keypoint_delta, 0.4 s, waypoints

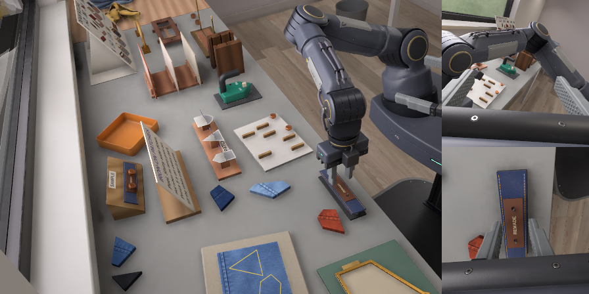R 200 764 702, 2 100 2, 94 -3 35, 35. L 344 508 720, -69 7 72, 69 -24 69, 110. Camera 826, -9 66 74, 99 13 0

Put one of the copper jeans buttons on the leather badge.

R482480579489497505454498542 L500500500500500501500499501
